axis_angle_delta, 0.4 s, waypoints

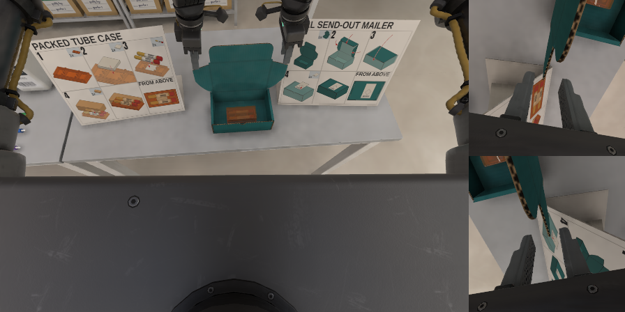R 631 -170 1009, 1 -9 -100, 100 7 0, 30. L 610 120 1009, 0 9 -100, -100 -7 0, 30. Base. Camera 105 -1 1489, 35 0 -94, -1 -100 0

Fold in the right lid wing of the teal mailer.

right position: 0.0 -0.2 -2.8; rotation: -0.16 -0.70 -0.70 0.2; gripper: 2.8
left position: 0.0 0.5 -3.0; gripper: 2.7
base: -0.1 0.0 0.0
